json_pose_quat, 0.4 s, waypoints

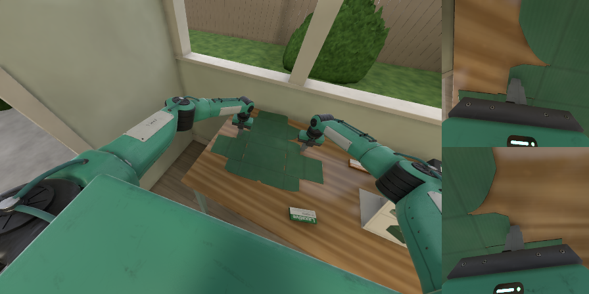R 759 -237 12, 1 -1 -100, 2 -100 1, 0. L 756 129 15, 0 1 -100, 1 -100 -1, 0. Base. Camera 123 24 685, 57 21 -79, 35 -94 0
{"right": {"position": [0.759, -0.237, 0.012], "rotation": [0.004, 1.000, 0.008, 0.003], "gripper": 0.000}, "left": {"position": [0.756, 0.129, 0.015], "rotation": [0.006, -1.000, -0.005, -0.001], "gripper": 0.000}, "base": [0.000, 0.000, 0.000]}

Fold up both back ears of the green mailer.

{"right": {"position": [0.760, -0.227, 0.039], "rotation": [0.003, 1.000, 0.009, -0.004]}, "left": {"position": [0.756, 0.129, 0.004], "rotation": [0.000, -1.000, -0.001, 0.000]}}
